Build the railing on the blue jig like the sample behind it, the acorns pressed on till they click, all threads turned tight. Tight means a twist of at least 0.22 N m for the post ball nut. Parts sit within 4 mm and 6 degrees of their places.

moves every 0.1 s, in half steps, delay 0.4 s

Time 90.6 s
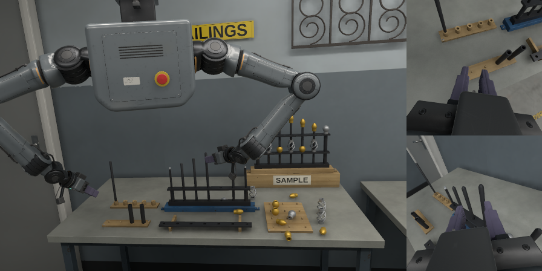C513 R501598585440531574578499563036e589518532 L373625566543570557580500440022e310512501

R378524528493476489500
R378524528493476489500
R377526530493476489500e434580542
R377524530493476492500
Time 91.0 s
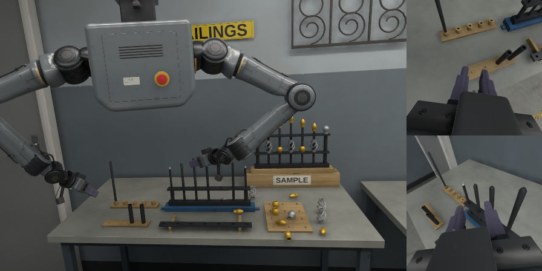C513 R480602584435538566570497571036e584529530 L373625566543570557580500440022e310513501

R378524531494476495500
R381524528494476495500
R380522529495474496500
R380522529495474496500
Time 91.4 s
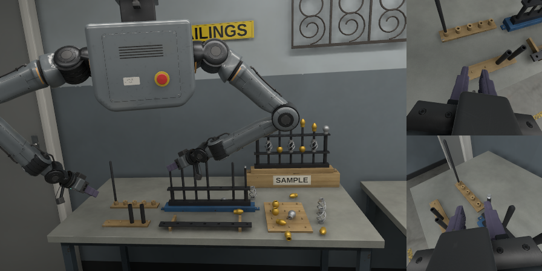C513 R457607589429545554558496581036e571547535 L373625566543570557580500440022e311512501

R380522529497474498500
R381522531496476499500
R383522535497476500500
R392518539499476502500
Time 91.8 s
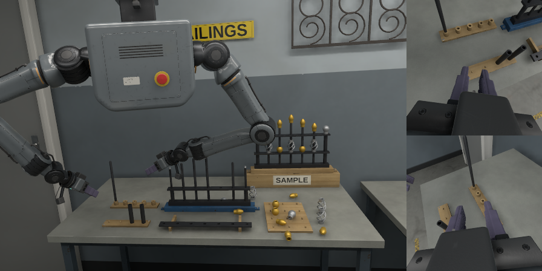C513 R427613596421550536540497591036e552561547 L373625566543570557580500440022e311513501

R416514548499482502500
R445512553497488500500
R471514556
R483514553500496500500
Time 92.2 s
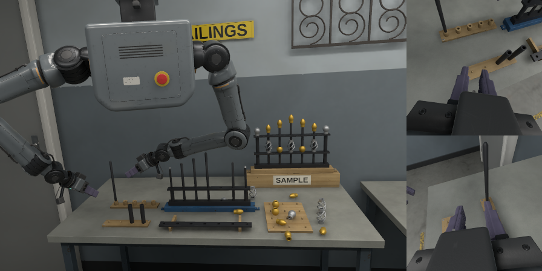C513 R400618603416551520523499597036e528567563 L373625566543570558580500440022e311513501

R484518533
R482520513
hold
R497504500
